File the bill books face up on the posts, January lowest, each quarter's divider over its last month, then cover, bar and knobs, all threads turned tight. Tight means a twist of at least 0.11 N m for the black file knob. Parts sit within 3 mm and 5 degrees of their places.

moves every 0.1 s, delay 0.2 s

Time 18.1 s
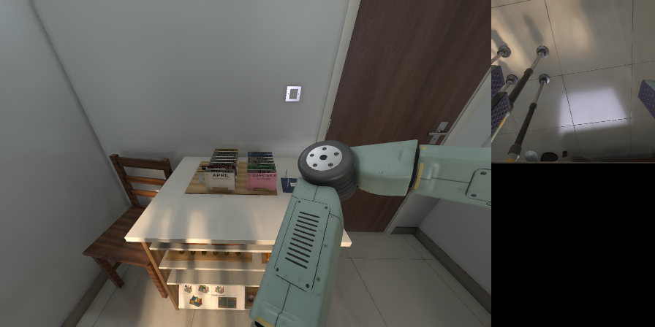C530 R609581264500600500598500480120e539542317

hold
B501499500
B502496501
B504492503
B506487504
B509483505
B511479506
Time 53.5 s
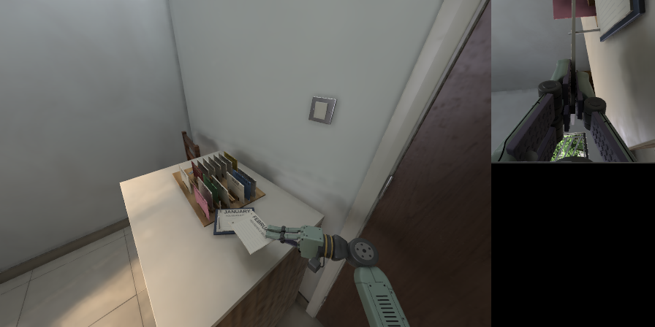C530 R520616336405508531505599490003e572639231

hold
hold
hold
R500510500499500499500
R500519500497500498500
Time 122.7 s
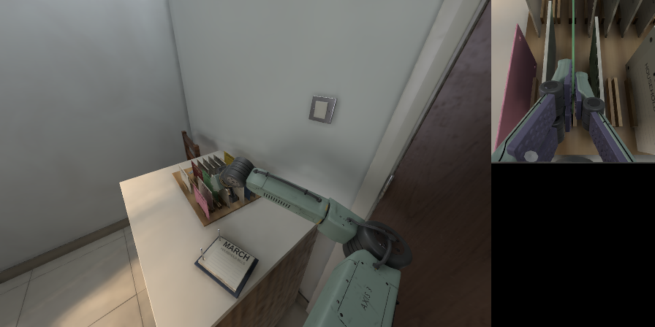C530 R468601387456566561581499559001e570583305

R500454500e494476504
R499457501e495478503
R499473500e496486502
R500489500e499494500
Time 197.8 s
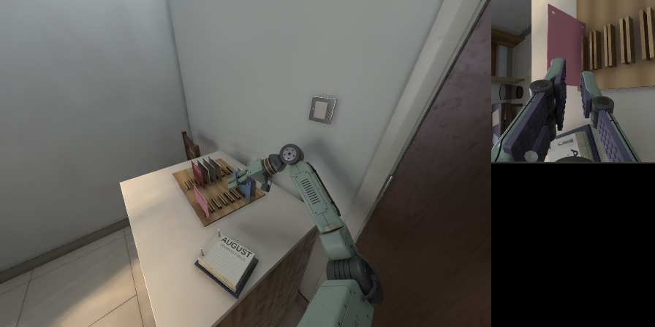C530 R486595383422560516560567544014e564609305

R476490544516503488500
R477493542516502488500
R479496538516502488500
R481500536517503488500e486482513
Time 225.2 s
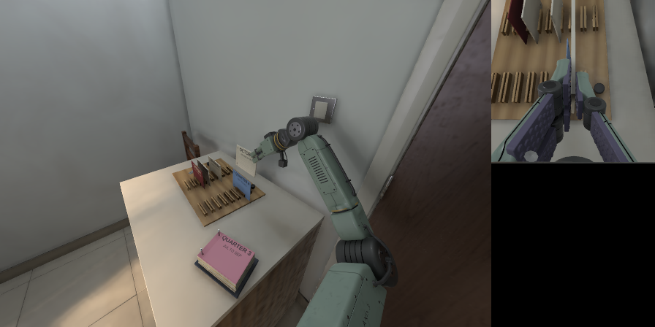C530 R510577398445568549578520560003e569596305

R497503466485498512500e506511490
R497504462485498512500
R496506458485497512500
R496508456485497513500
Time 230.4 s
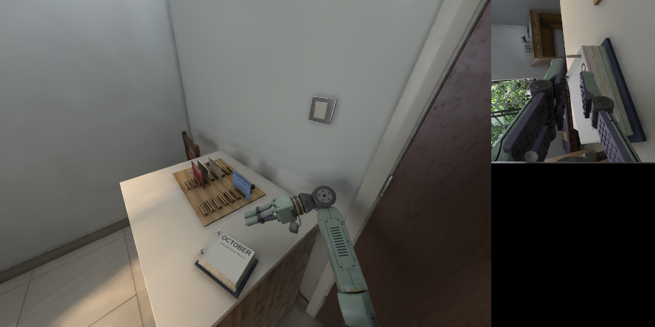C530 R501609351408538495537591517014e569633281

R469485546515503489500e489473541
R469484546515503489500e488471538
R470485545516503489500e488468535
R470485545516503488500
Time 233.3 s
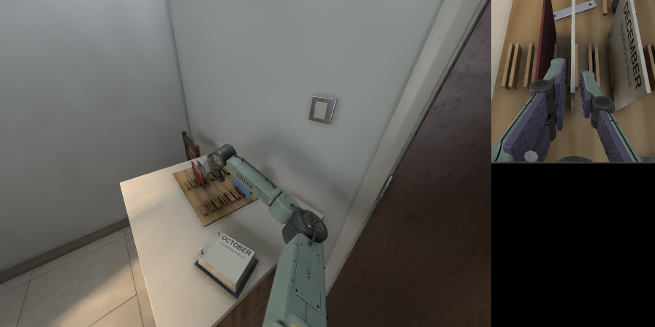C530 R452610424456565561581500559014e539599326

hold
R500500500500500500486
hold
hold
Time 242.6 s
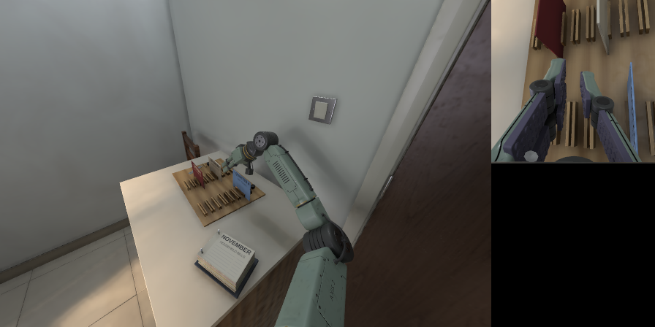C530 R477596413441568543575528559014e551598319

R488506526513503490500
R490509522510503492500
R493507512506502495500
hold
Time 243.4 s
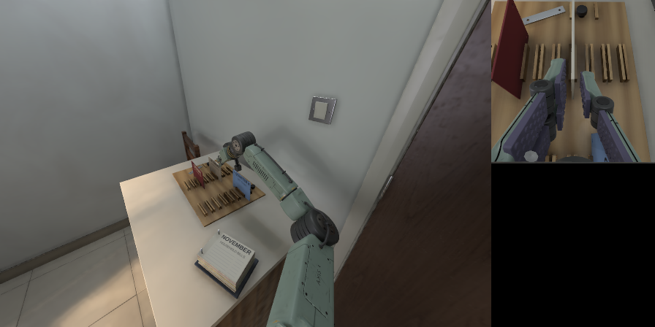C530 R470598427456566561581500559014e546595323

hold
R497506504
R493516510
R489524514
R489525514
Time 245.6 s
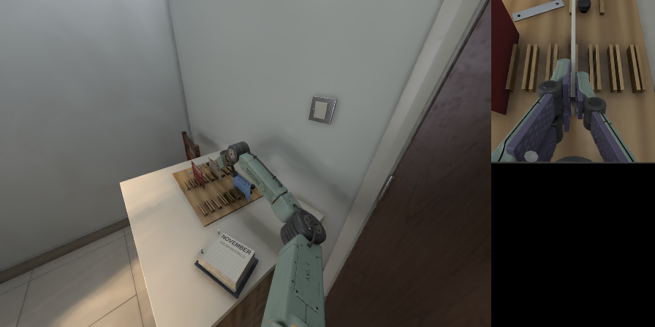C530 R465610435455566561581500559003e539599326

R500466500
R500458500
R500455500
R500454500e494469505
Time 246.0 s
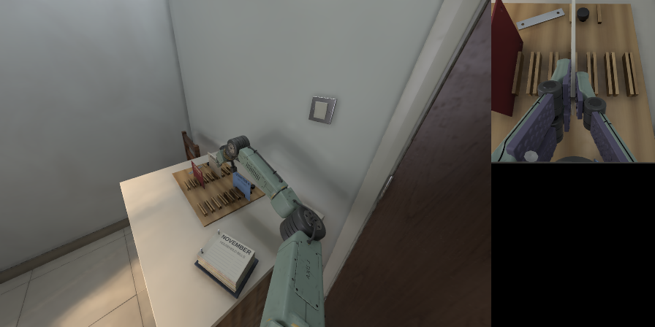C530 R465600435455566561581500559003e538592327

R499454500
R500463500
R500481500
R500497500
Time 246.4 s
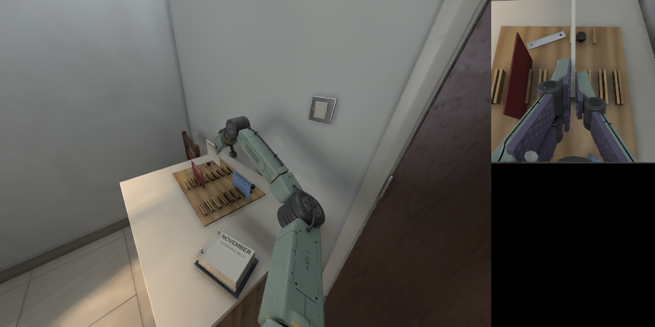C530 R465579435455566561581500559003e535580329

hold
hold
R507496481494499505500
R514492461488498510500
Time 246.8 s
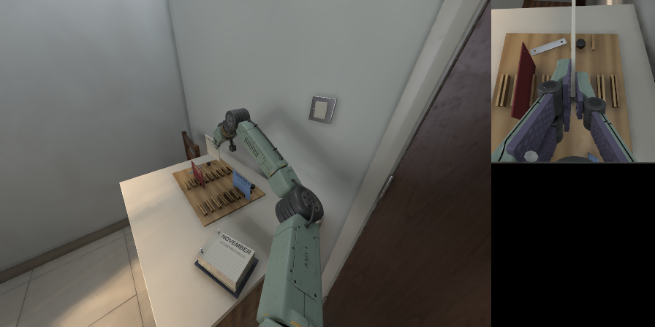C530 R465578434456566561581500559003e534580329

R519490450486497513500e532511486
R518493448485497513500e530514485
R518497447484497513500e529516484
R518500447484497512500
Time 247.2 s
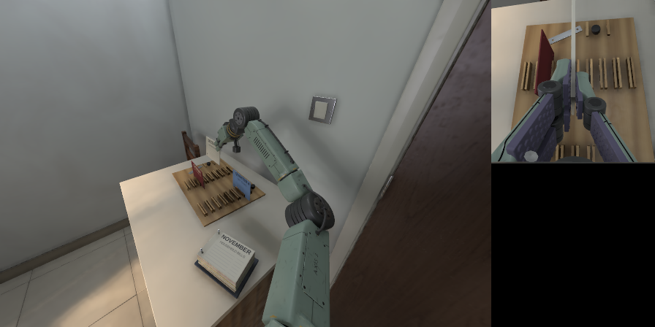C530 R470575419445567550578520559003e546585324

R519503446484496513500
R518504446485496513500
R519507446485497512500e523529477
R519509446485497512500e521530475
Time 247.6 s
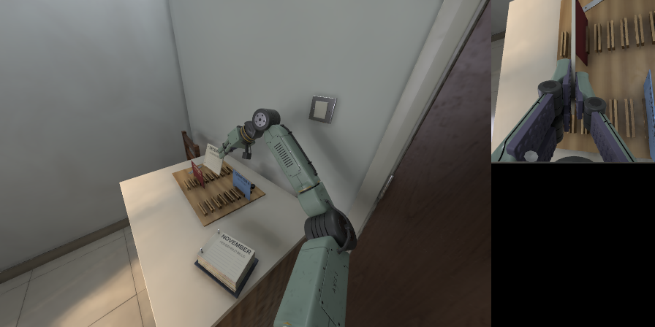C530 R478575397431565533570545555003e557595316

R518511447484496512500e517535474
R518514447484496513500e514539472
R518516448484496513500e511540470
R518517448485497513500e508542467
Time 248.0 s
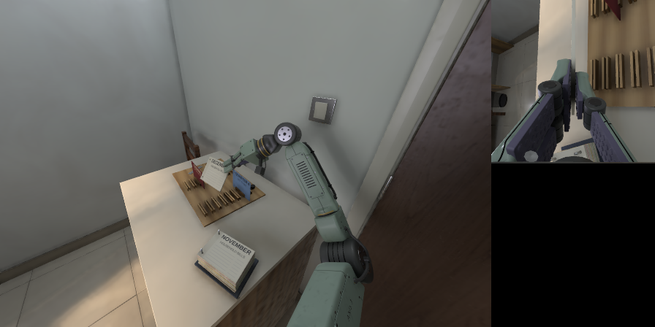C530 R485579375420557518558567546003e564609305

R517520450485496512500e504543466
R517522451484496512500
R516523455484496512500
R515525456484497513500
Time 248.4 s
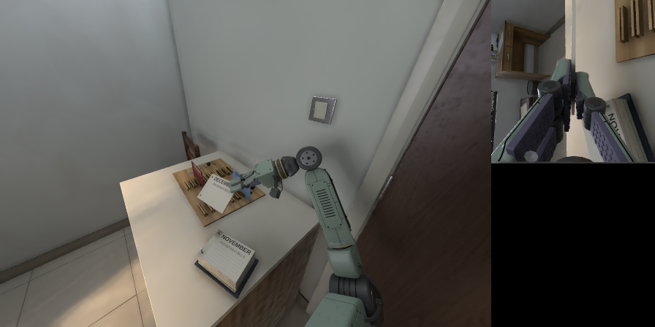C530 R493588352409542502541586530003e567627291

R514527460485496513500
R513528463485496513500
R512529467485496512500
R510529471485497511500e474534467
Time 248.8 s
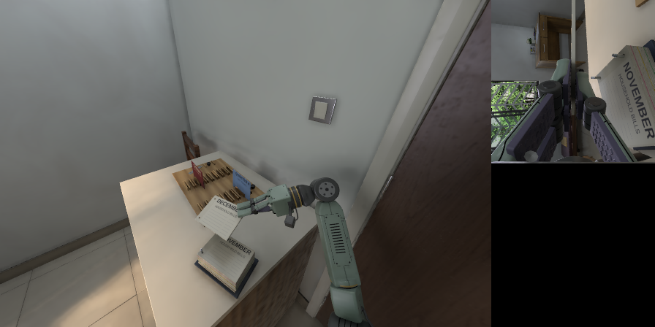C530 R500599336403524492523597511003e560646275

R506527479488497509500e476526474
R503524487493498506500
R501516494496498503500
hold
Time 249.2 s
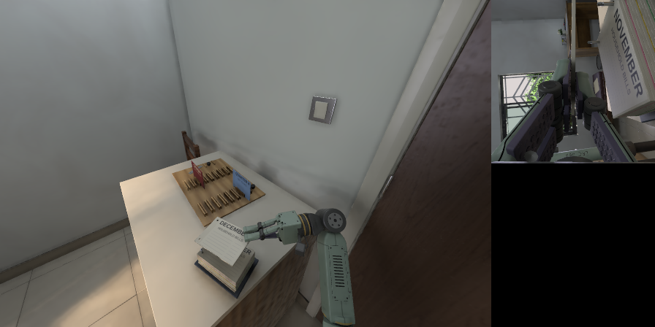C530 R503609326401509486510599496003e549658264

hold
hold
R501502500500501500500
R502505500
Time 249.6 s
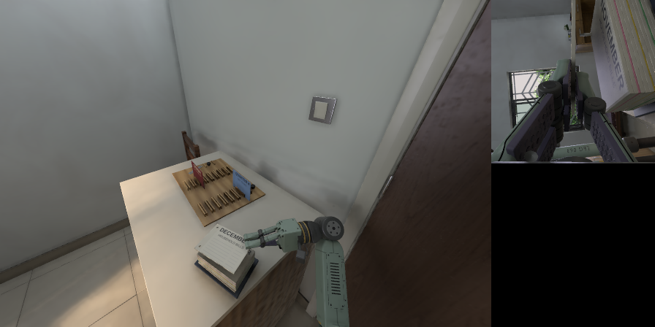C530 R503611326402508485509599494003e548659263

R501508500500501500500
R500508500
R499507501498500497500e504498498
R500505501496500494500e512493499
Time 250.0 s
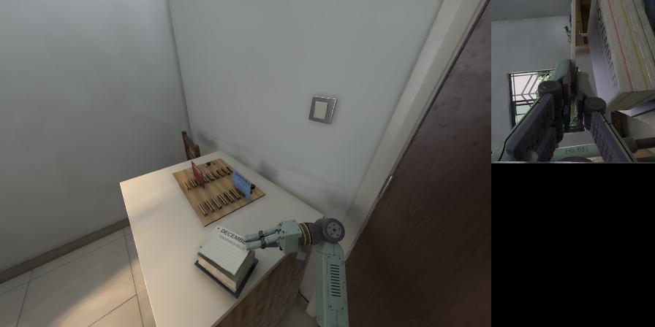C530 R503613326401508486509599494003e546660262

R500503501497501495500e510494499
hold
hold
hold
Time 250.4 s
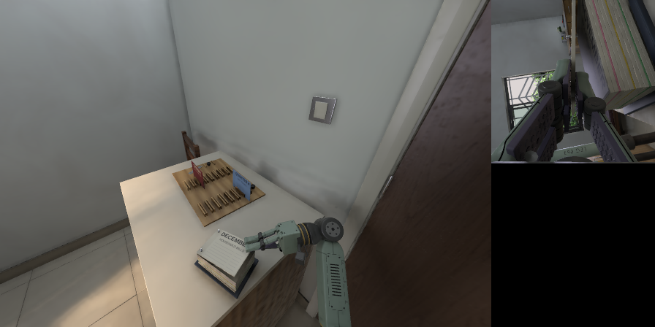C530 R503615326402513486515598490003e550658262

R500500500500500500510
R500500500500500500508
hold
hold
R504499501
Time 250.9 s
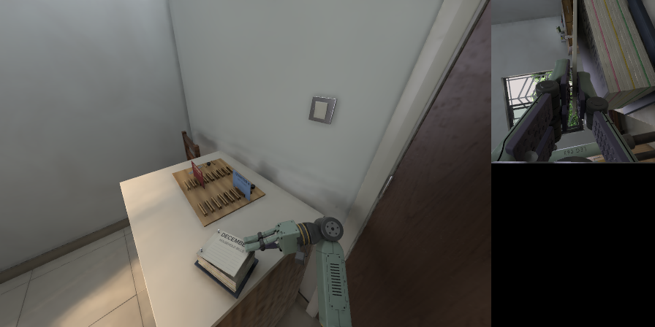C530 R503615326402513485515598490013e550658262

R512498502e514491497
R520496503e521486496
R528494504e525483497
R527491504502500498500e527480498
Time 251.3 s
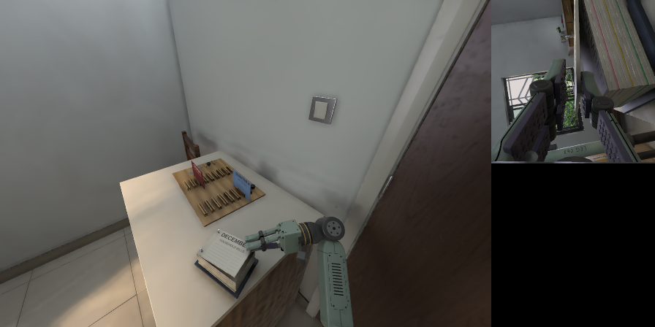C530 R507615327402513486515598490014e555655261

R521489505506501495500e527477499
R510490506510501492500e521480503
R503494510513502490500
R499495515515502489500
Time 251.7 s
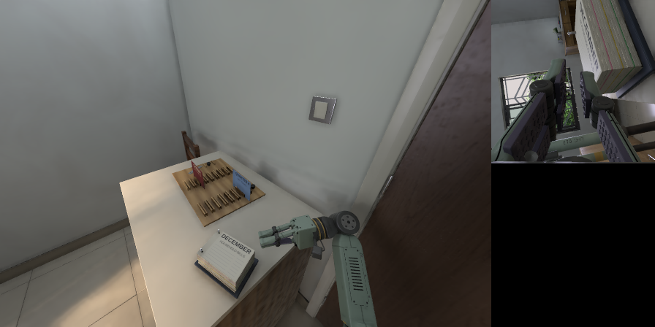C530 R516611329403520488521598498014e565647261

R498495519515502488500
R497493523515502488500
R497493527515502488500
R497492531515502488500
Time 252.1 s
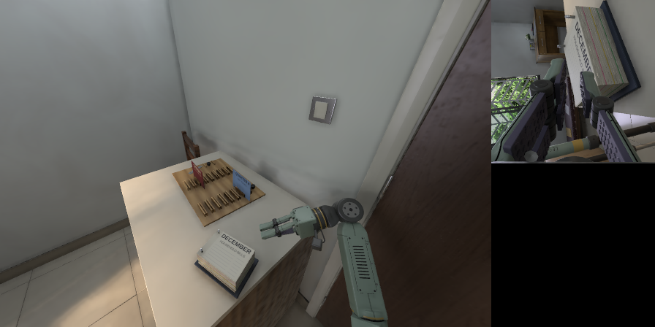C530 R515609335407536495535592515014e570639267

R496491534516502488500e510476520
R496490534515502488500
R496490536515503488500
R496490537515503489500
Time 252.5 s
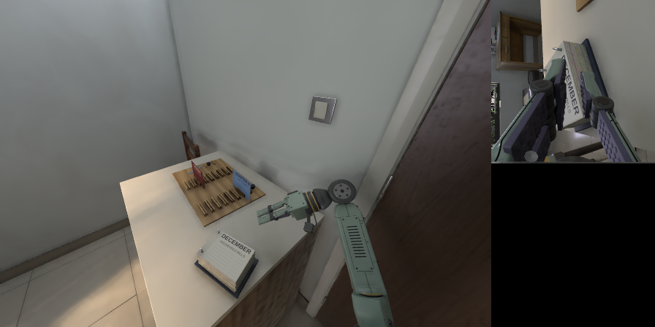C530 R514605348415552507551580533014e574629276

R496490538516503489500
R496490537516503488500
R496490537515502488500e502478517
R496491535515502488500
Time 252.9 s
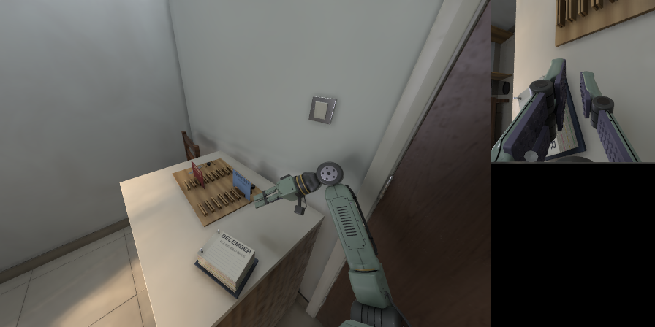C530 R512600366426563524565558548014e574621285

R497492533516503488500
R497493531516503488500e495492513
R497495528516503488500e494496511
R497497524515502488500
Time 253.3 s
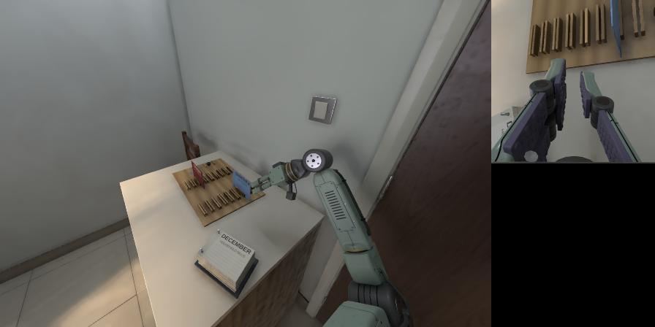C530 R511597378437568538574537556014e574614291

R498498519515502488500
R498501514514502489500
R497507512513502491500
R497508508509502494500
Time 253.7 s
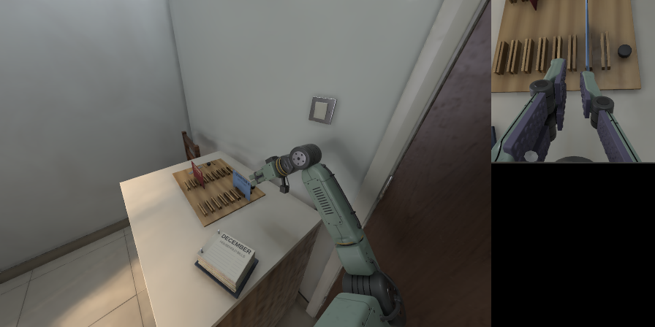C530 R509596388451568555580509560014e572613294

R498505504
hold
hold
R494511506
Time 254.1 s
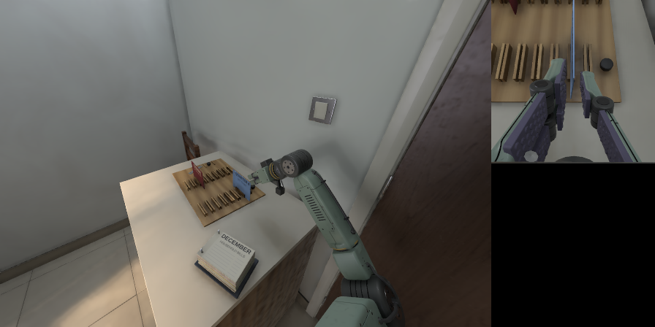C530 R509598390456566562581499558014e572615293

R489522513499499501500
R487528516
R489525513500500500500
R491518509e496507501
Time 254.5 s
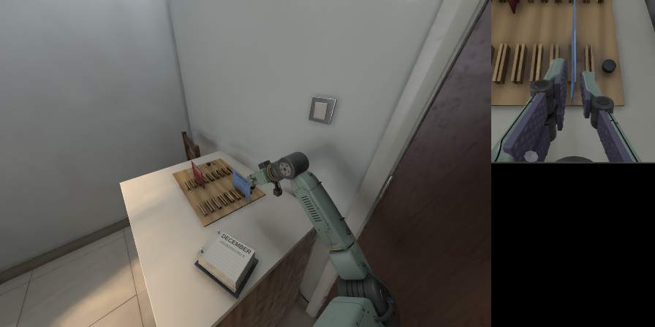C530 R506604394455566560581501559014e569619294

R494511505
R499505503
hold
R500500500
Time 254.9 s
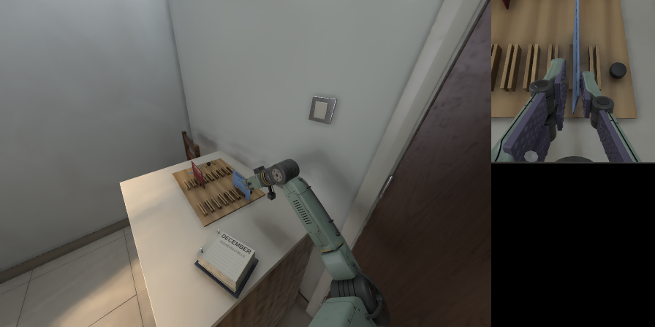C530 R502610397455566561581500559014e568621295

R500499499500500500486
hold
R500500500
hold
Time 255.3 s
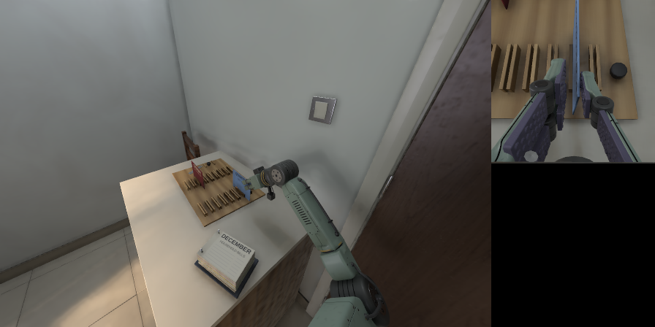C530 R503610397455566561581500559009e568621295

hold
hold
hold
hold
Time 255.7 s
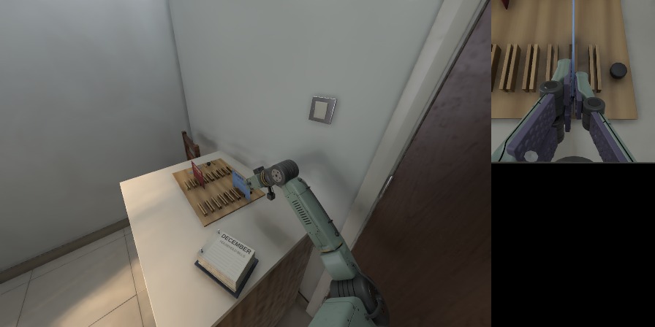C530 R502610397455566561581500559001e568621295

R500499500
R500493500
R500483500
R500471500
